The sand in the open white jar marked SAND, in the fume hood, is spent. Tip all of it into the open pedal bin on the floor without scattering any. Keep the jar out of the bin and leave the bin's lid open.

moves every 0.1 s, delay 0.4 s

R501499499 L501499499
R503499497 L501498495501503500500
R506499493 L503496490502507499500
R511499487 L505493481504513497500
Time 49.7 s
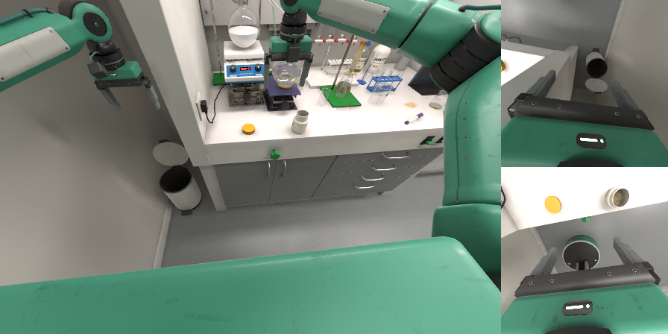C553 R527567391499600500599501511110e599524332 L409576372500600501400500490110e361535293

R517499480 L509490472506520496500
R524499474 L516488465509528496500
R530499468 L524488460511534497500
R535499464e538503477 L534492461513536498500e487504479
R537500462e539503474 L543497467514537498500e492503487
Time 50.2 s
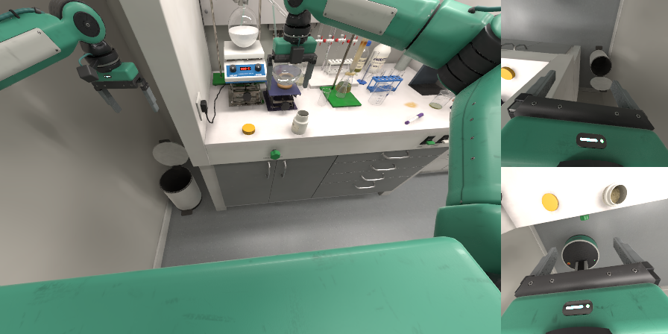C553 R530568387500600500599500511110e602525330 L411574367503600505400503504110e358536290

R537500461e538505472 L549503478515538499500
R536500462e536507471 L553508488516538501500
R534500464e532507471 L555512497517536502500
R531499466 L556514504519536503500
R527499470 L554515509520535505500
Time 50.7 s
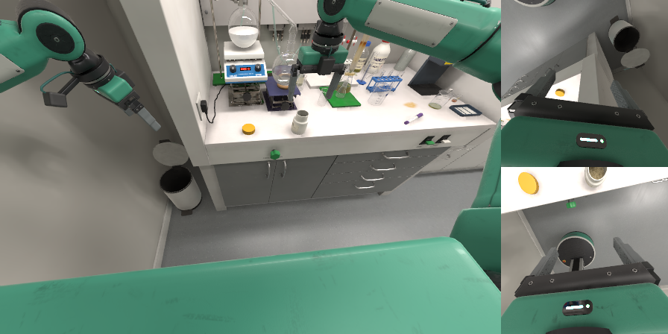C552 R546568371500600500599500511110e621526320 L427571350515596522421498562110e350538279

R521499476 L553517513521534506500
R515499483 L552518516522533507500e523509531
R510499488 L550518519523533508500e526510531
R506499492 L549518521524532510500e528510531
L548519522525530511500e528513530
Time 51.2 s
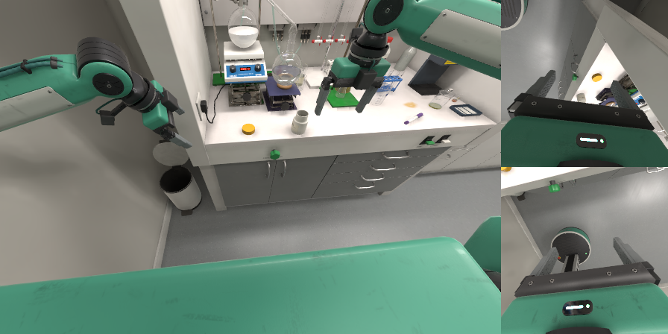C552 R562568354499600500599501510110e638530304 L454578351528588538476468591110e355542288

L547518523526529512500e531510529
L548518523527528513500
L547519524528526514500
L547518524529525515500
L546518523529524516500
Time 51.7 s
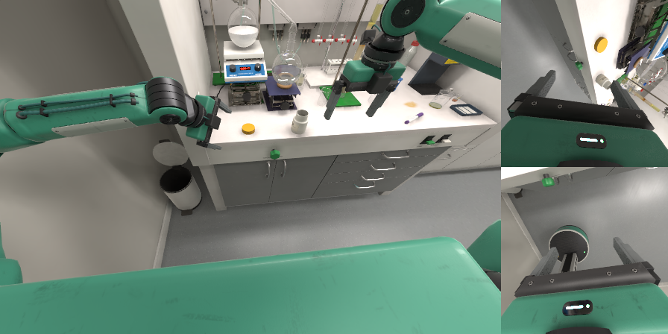C552 R566567350500600500599500511110e642532299 L481588361540575553533434567110e368547304

L546518523529522517500
L546518523530520518500
L546518523531519518500
L545518523532518519500
L544517523532516520500
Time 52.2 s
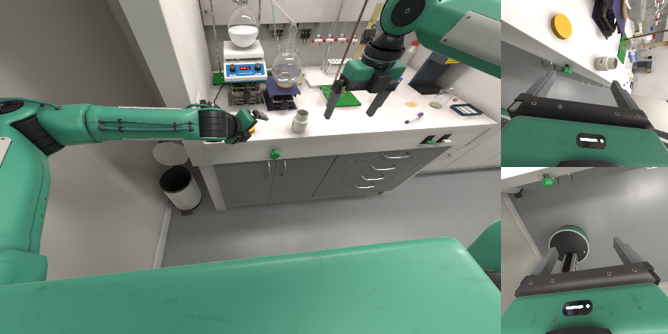C552 R566567350500600500599500511110e642531299 L506597373550557565572430506110e386552318

L541516521530513519500
L535513518526510516500
L527510513520507512500e535506506
L518506509514504508500e524504503
L509502506508502505500
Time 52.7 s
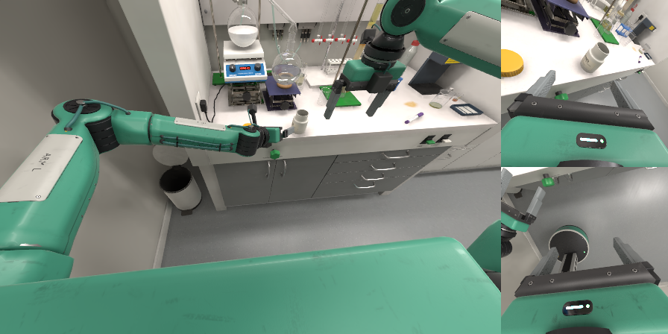C553 R566567350500600500599500511110e641531299 L530606385557537574582471451110e409558327

hold
hold
R499499499
hold
L499499500501500500500
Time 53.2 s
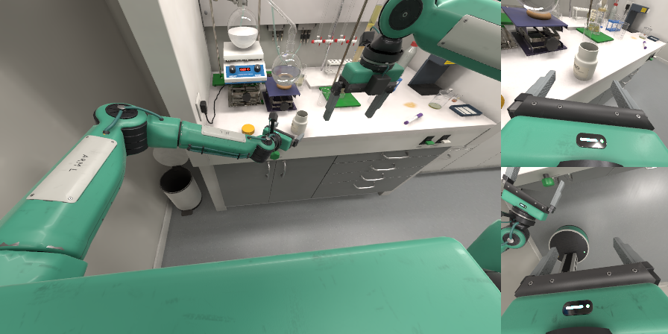C552 R565568350500600500599500511110e641532299 L541612390559526577579500439110e424563330

hold
R498498498 L499499499
R498498497
hold
hold
hold
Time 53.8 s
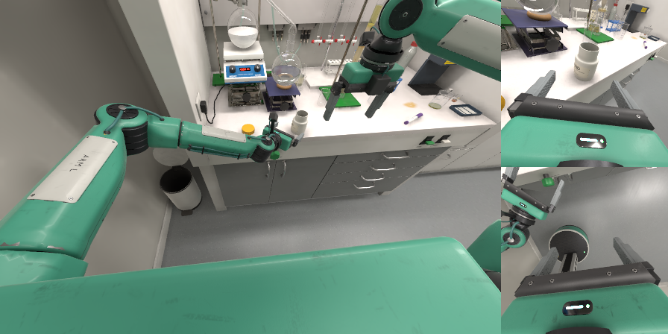C553 R565568350500600500599500510110e641532299 L541612391559526577579500439110e424563330

L503500503
L508502508
L515505516
L520507523
L524508528
L524508530
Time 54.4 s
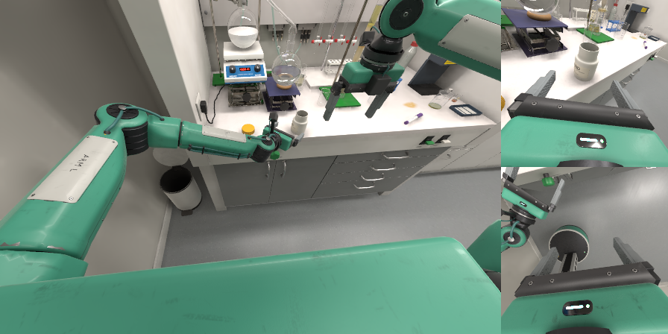C552 R565568349500600500599500511110e641532299 L541612391559526577579500439110e425563330

L522508528
L519507523
L515505518
L511504515
L507502510
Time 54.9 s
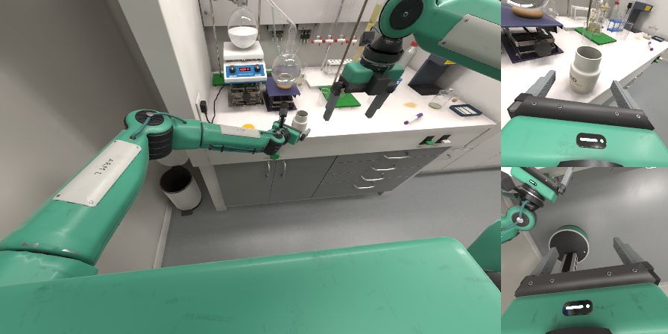C553 R565568349500600500599500511110e641532299 L552616404559526577579500439110e439568330

L505501506
hold
hold
hold
L499498499500499500460
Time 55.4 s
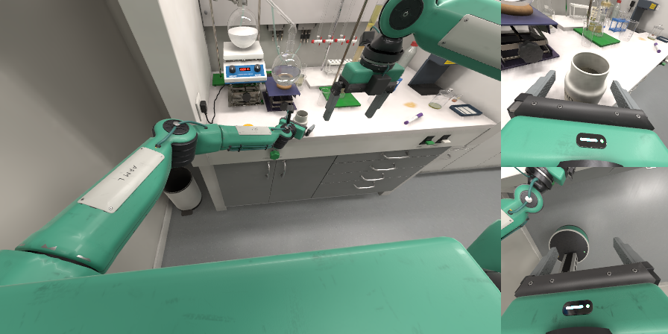C553 R565568349500600500599500511110e641532299 L560620414559526577579500439110e452572328

L499498499500499500460
L500499498500500500460
L499499498500500499460
L499499499500500499490
L499499499500500500490
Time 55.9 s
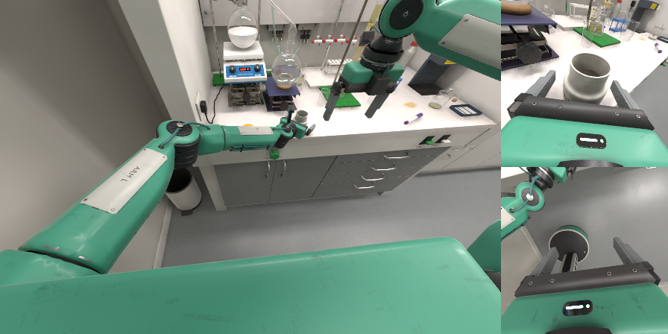C553 R565568349500600500599500511110e641532299 L560620415558526577580500440102e453573328

L499497498500500500490
L498492498
L495484494
L490478488
L484478479
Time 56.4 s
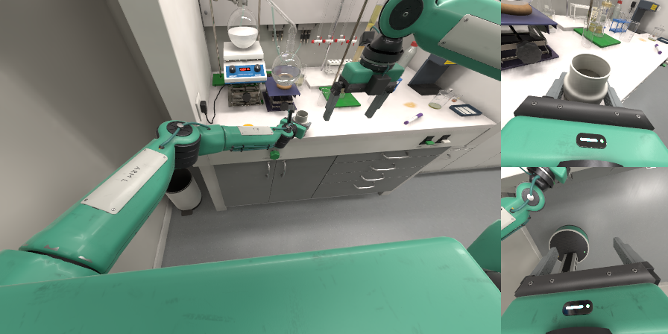C552 R565568349500600500599500511110e641532299 L561620415558526577580500440065e453573328

L478482472
L476486470
L478489471
L483493476
L488495483
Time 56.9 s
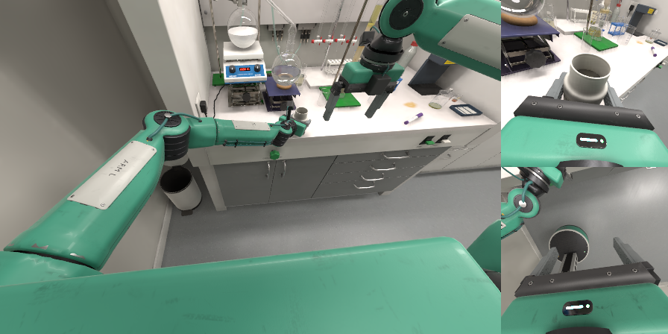C553 R565568349500600500599500511110e641532299 L557613410558526577580500440065e446566330

L493496491
L496497496
hold
hold
hold
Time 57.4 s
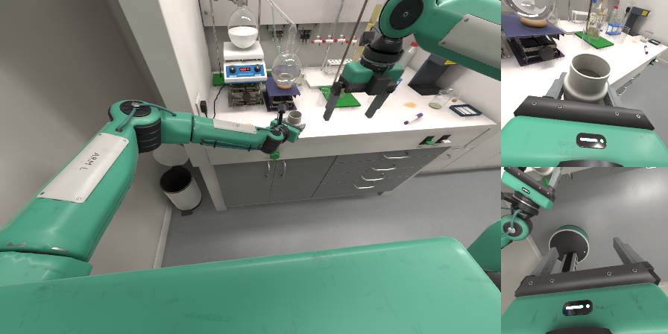C553 R565568349500600500599500511110e641532299 L547608397558526577580500440065e432561331

hold
hold
L499498498
L499498497
hold
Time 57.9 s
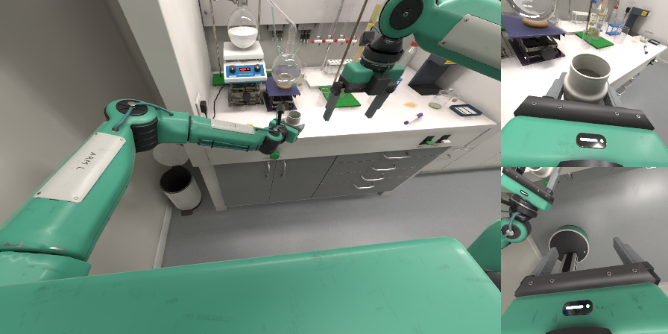C553 R565568349500600500599500511110e641532299 L547608397558526577580500440065e431561331

hold
hold
L493499494500499500500
L486500488500498500500e492496500
L477500480500495500500e484497499
L469501474500493500500e479499498
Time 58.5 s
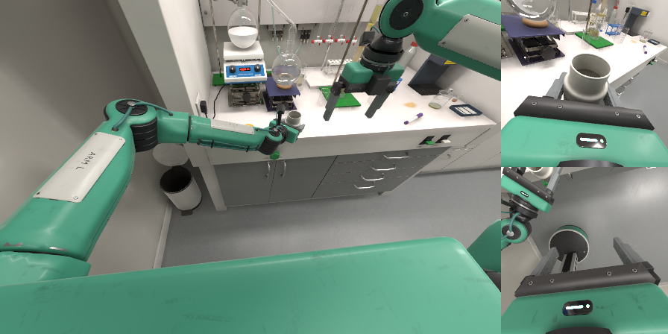C553 R565568349500600500599500511110e641532299 L547608396558526577580500440065e430561331

R499498499 L459502466500491500500e472502496
L452503462500490500500
L447504460500489500500
L446504461500489500500
L444503463500489500500
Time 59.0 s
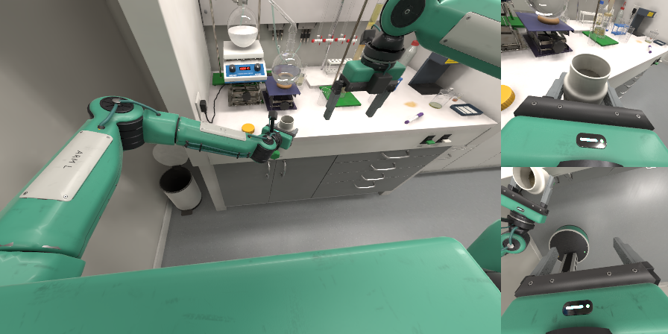C553 R565567349500600500599501511110e641531299 L536608387552526581584500446065e424559330

L442503465500489501500e464506487
L440503467500488501500e465504486
L439503469501488500500e463504484
L437503472501488500500
L435502476500489500500
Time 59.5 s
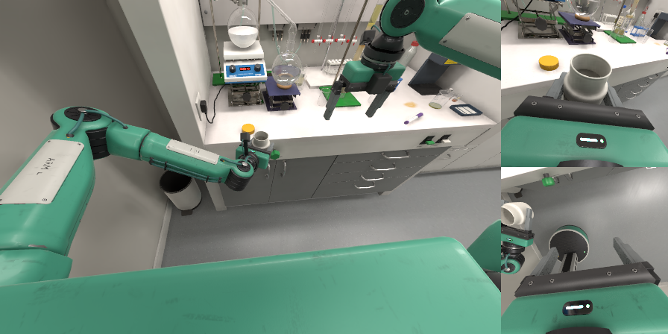C552 R565567349500600500599500511110e641532299 L509610368536526589593499463065e405562326

L433501481500489500500
L432501485500488500500e454496468
L432501492500488500500e456492465
L431501499500488500500e455490460
L432501507500489500500e460489458
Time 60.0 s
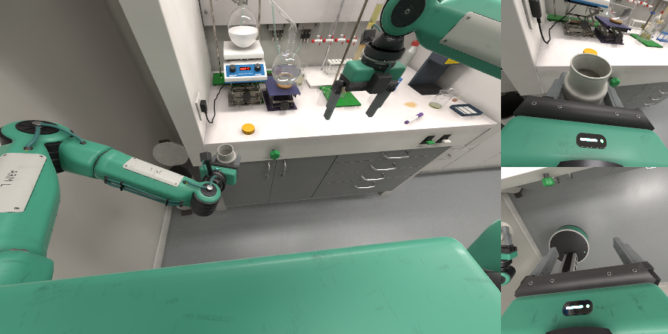C552 R566567349499600500599501511110e642532299 L477612354518526595598500482065e384564316

L433501514500489501500
L436501521500489501500
L439501527500488500500
L441501533500488500500e485491478
L444502536500489500500e493491488
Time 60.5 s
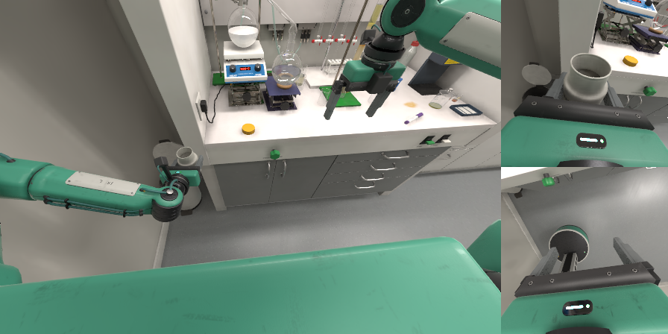C552 R566567350500600500599500511110e642532299 L442612354498526597600500502065e361560297

L447502539500489500500
L450502542500489500500
L452501544500489500500
L454502545500489500500e509497515
L456502547500489500500
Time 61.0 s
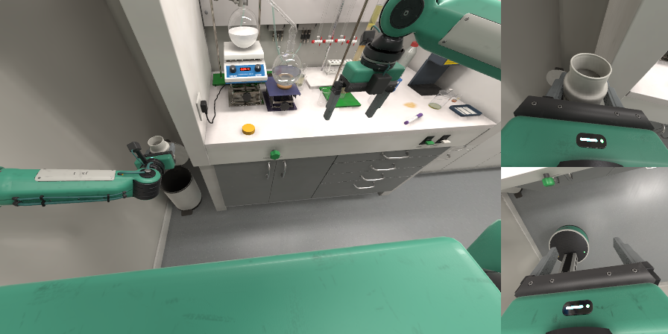C552 R566567350500600500599500511110e642531299 L411614370479526594598500522065e350555282

L458502547500489501500
L458502548500489501500
L457502547500489500500
L457502547500489500500e523506528
L458502546500490500500e527506531
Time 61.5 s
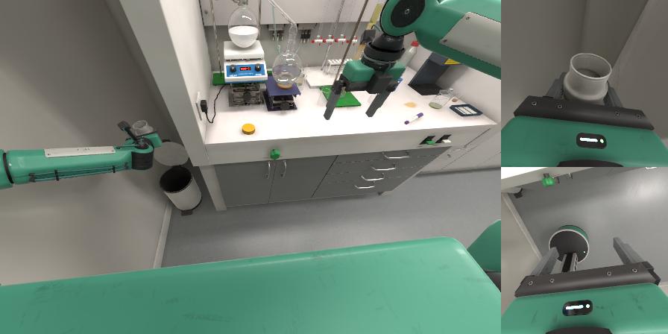C552 R566567350500600500599500511110e642532299 L386615395461526588591500541065e353554286

L462501545500493500500
L465502543
L471501536
L477500529
L484500520
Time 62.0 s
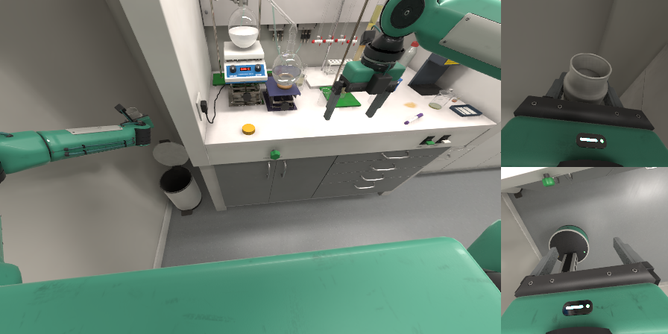C552 R566567349500600500599500511110e642531299 L363617420445526579582500557065e363557299

L491500513
L497500506
hold
hold
hold
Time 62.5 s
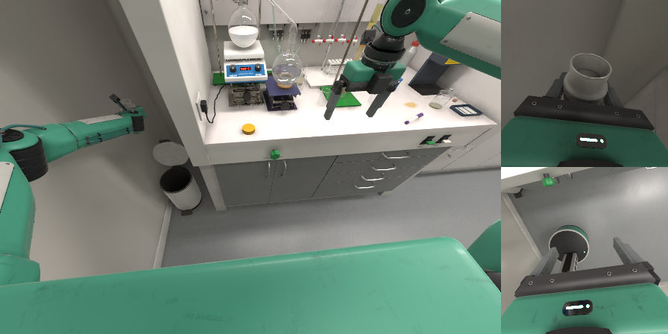C553 R566567349500600500599500511110e642532298 L350618436443526578581500559065e373562308

L500498499
hold
R500500499 L501499499
R500502499 L501502499
R500506498e499506501 L500505499e505508503
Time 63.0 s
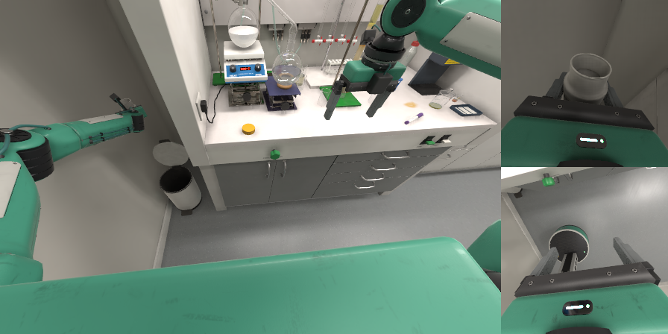C553 R566567349500600500599500511110e642532299 L349618437444526578581500558065e375563309

R500509498e499510501 L500508499e504511503
R500512499e499514502 L500511498e503515502
R500515499e499515502 L500514498e504518502
R500519499e499517501 L500519498e505521503
R500522499e499521501 L501522499e505524504
R500523499e499524502 L501523499e504526503
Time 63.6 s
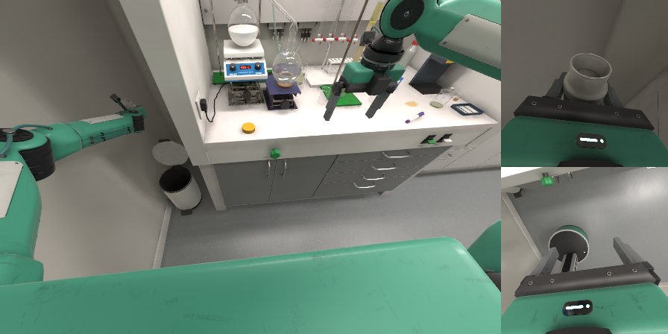C553 R566567349500600500599500511110e642531298 L349618437444526578581500558065e375563310

R500523499e499524502 L500522499e504526502
R500522498e499522502 L500521498e504525502
R500517498e499518501 L500516498e503521502
R500518499e499519501 L500517498e504521502
R500518499e499520502 L500517499e504522503
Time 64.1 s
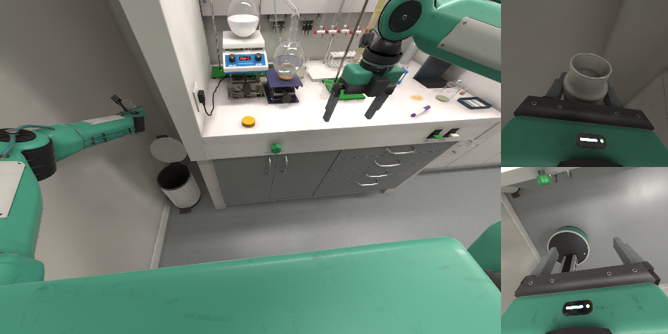C553 R566569349500600500599500511110e642532298 L349620437444526578581500558065e376564310

R500518499e499519502 L501518499e504522503
R500515499e499518501 L501515499e503520502
R500517499e499519501 L500517498e503521502
R500519498e499520502 L499518499e503522502
R500519499e499520502 L500518499e503522502
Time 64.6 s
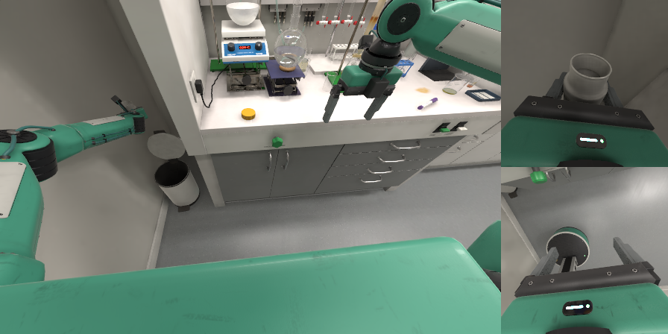C553 R566569349500600500599500511110e642532299 L349620437444526578581500558065e376565310

R500520499e499521501 L501519499e504523502
R500520499e499521501 L501519498e503523502
R500520499e499522501 L500519499e503524502
R500521499e499523502 L500520499e503525502
R500521499e499522502 L500520499e504524502
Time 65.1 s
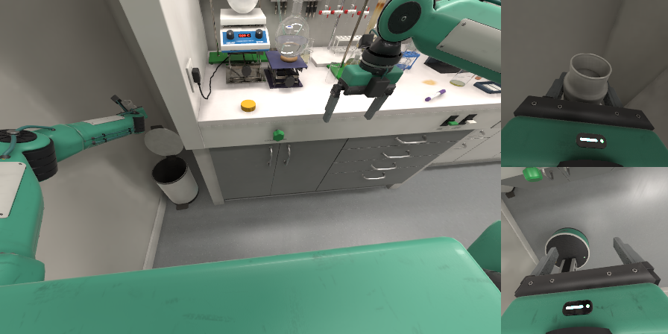C553 R566569349500600500599500510110e642532299 L349620437444526578581500558065e376564310

R500519499e499520501 L500518499e503522502
R500519499e499520501 L500519499e503523502
R500522498e499523501 L500522498e503526502
R500522499e499523502 L500522499e503525502
R500521499e499523502 L500520499e503524502
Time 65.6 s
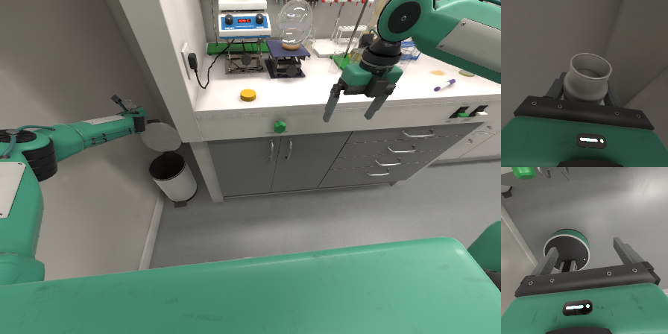C553 R566569349500600500599500511110e642532299 L349620437444526578581500558065e376565310

R500519499e499521502 L501518499e503523502
R500519499e499520501 L500518498e503522502
R500519499e499520501 L500519499e503522502
R500521499e499523501 L500521499e503524502
R500523499e499524501 L501523499e503526502
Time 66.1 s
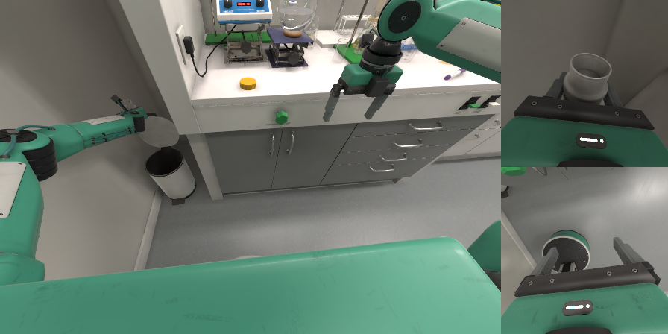C553 R566569349500600500599500511110e642532299 L349620437444526578581500558065e376564310

R500524499e499525501 L500522499e503527502
R500522499e499524501 L500521499e503526502
R500523499e499524501 L500522499e503526502
R500523499e499524501 L500523499e503526502
R500523499e499524501 L500523499e503526502
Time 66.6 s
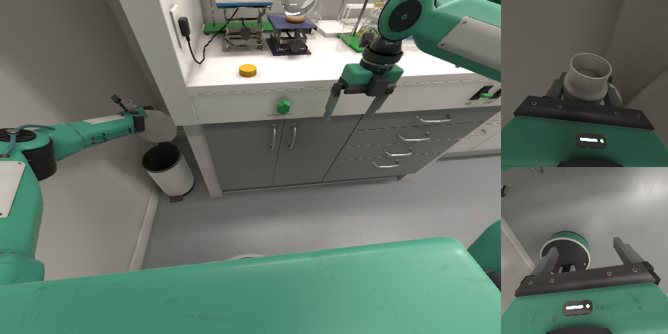C553 R566569349500600500599500511110e642532299 L349620437444526578581500558065e376564310

R500523499e499525501 L500522499e503526502
R500523499e499524502 L501522499e503526501
R500520499e499522501 L500519499e502524501
R500521499e499522501 L500520499e502524501
R500522499e499523501 L500521499e502525502
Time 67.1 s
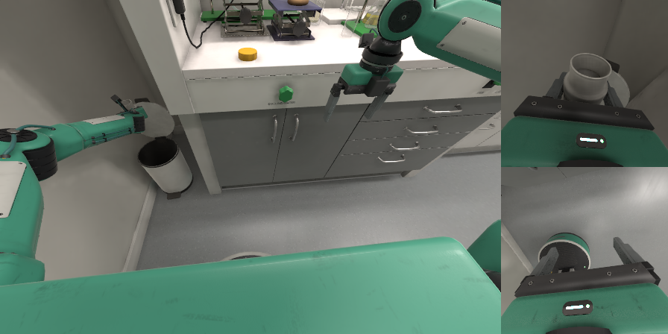C553 R566569349500600500599500511110e642532299 L349620437444526578581500558065e376564310

R500521499e499524501 L501521499e502525501
R500517499e499522502 L500517499e501522501
R500514499e499519502 L500513499e501519501
R500512499e499514501 L500510499e502515501
R500508500e499509501 L500507499e502511502
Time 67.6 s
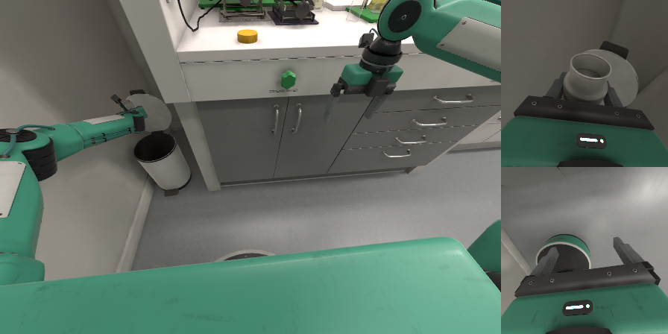C553 R566569349500600500599500511110e642532299 L349619437444526578581500558065e376564310

R500504499 L500504499
hold
hold
hold
hold
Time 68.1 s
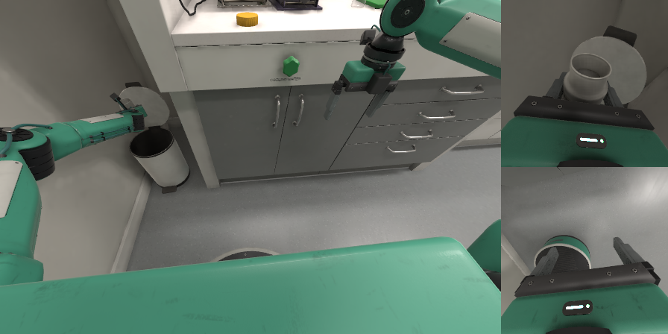C553 R566567349500600500599500511110e642531299 L349618437444526578581500558065e375563310

R500503500e499505501 L500502499e502506502
R500510500e499512501 L500509499e502513501
R500519499e499520501 L500518499e502522501
R500525499e500525501 L500524499e503527502
R500529499e500527501 L500528499e504530502
R500528499e500526501 L500528499e505529503
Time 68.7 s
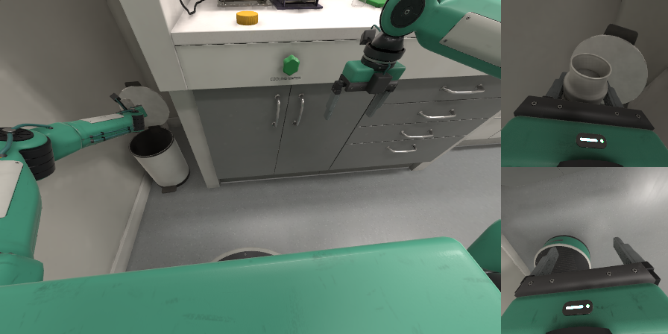C552 R566567350500600500599500511110e642531299 L349618437444526578581500558065e376563310

R500523499e500523501 L500523499e503526502
R500519499e499521501 L500518499e502523501
R500516499e499520501 L500515499e501520501
R500510500e498516501 L501510499e501515501
hold
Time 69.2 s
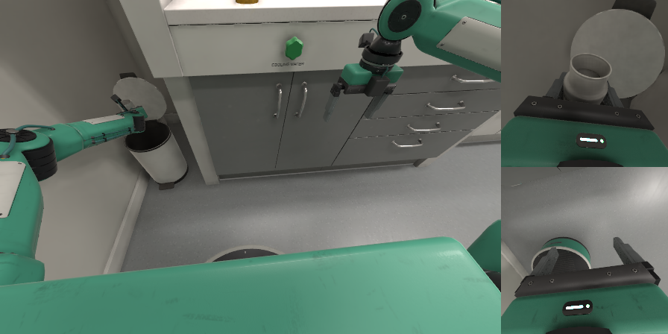C553 R566569349500600500599500510110e642532299 L349620437444526578581500558065e376564310

R500499499
hold
hold
L500500500
L500499500503500497500
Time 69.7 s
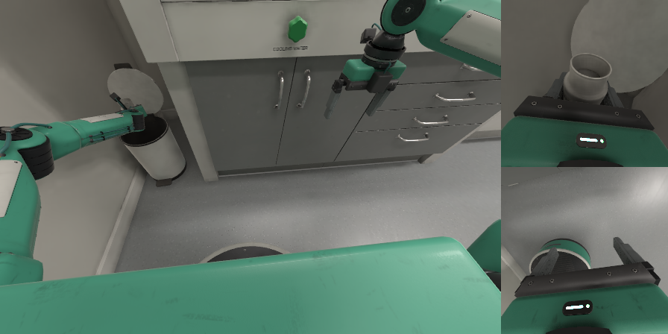C553 R566566350500600500599500511110e642531299 L349617437444526578581500558065e375563310

L501499500506500492500
L502499500512500484500
L504498502519499475500
L505498503524500468500
L507498503527500463500
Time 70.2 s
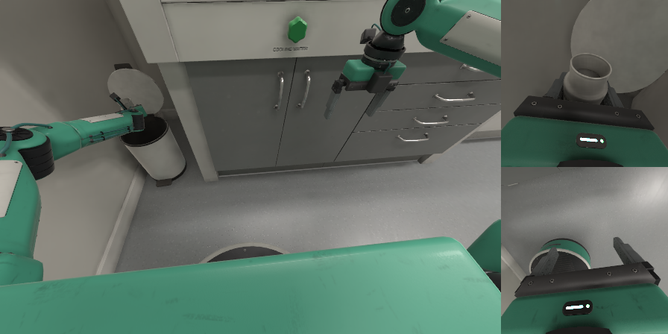C553 R566567350500600500599500511110e642531299 L349618438444526579581498558065e375563310

L506497503529500461500
L507496503530500460500
L505496503529500461500e504532492
L506495502529500460500e508531495
L506495502529500461500e513530498
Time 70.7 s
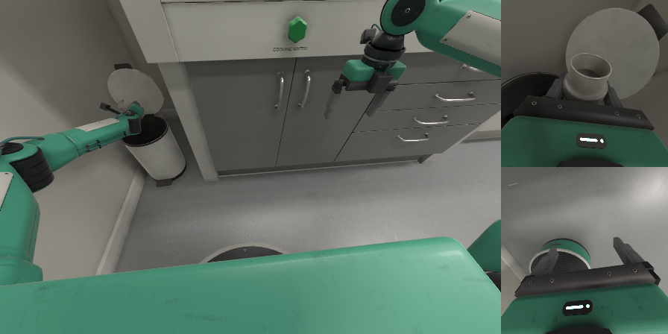C553 R566567350500600500599500511110e642531299 L352617439455522587567443549065e371571305

L503496501527499463500
L503495501525499467500
L502493500522500471500
L501493499519500474500
L499492498517500477500
